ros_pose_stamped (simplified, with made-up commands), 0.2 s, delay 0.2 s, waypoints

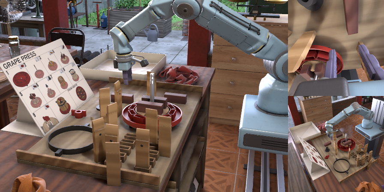R 652 15 131, -7 0 -100, 3 -100 0, 42. Base. Camera 167 1302 621, 28 -88 -37, -95 -30 0
pose: {position: {x: 0.6519, y: 0.0146, z: 0.1313}, orientation: {x: 0.999, y: 0.016, z: -0.034, w: 0.001}}
gripper: {position: 0.0422}
base: {forward: 0.0000, left: 0.0000, turn_left: 0.000}

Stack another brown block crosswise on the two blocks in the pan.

pose: {position: {x: 0.6993, y: -0.0119, z: 0.0868}, orientation: {x: 0.996, y: 0.021, z: -0.084, w: 0.002}}
base: {forward: 0.0000, left: -0.0006, turn_left: 0.000}
